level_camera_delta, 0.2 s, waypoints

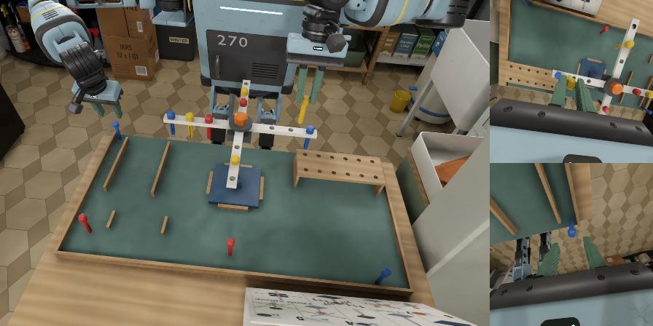R -349 654 750, 3 96 27, -100 0 10, 42. L 159 428 572, -2 96 -26, -100 0 8, 17. Base. Camera 1630, 5 75 66, 100 -7 0

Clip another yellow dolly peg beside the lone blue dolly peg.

R498507502499498500500 L486515508500500500492 B500500500
